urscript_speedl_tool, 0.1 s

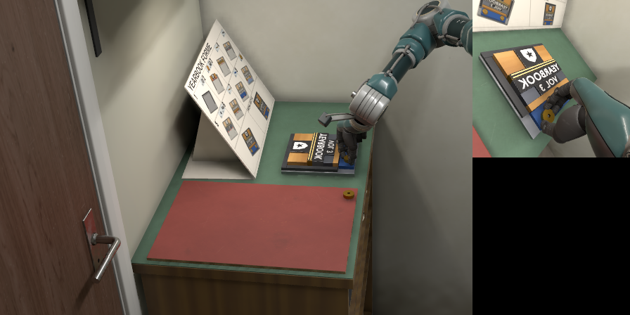R 188 1057 1677, 1 100 0, -23 0 97, 17, tips 16 30 124, 24 61 125, 6 63 125, -10 43 56, -22 42 50. Base. Camera 1096, -5 52 85, 100 9 0

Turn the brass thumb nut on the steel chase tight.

speedl(in_tool([0.002, 0.002, -0.025, 0.01, -0.02, -1.76]), a=5)
rq_move(211)
set_thumb([0.000, -0.052, 0.011])
set_index([0.007, 0.031, 0.010])
set_middle([0.000, 0.032, 0.012])
set_ring([0.000, 0.000, 0.000])
set_little([0.000, 0.000, 0.000])
set_base([0.000, 0.000, 0.00])
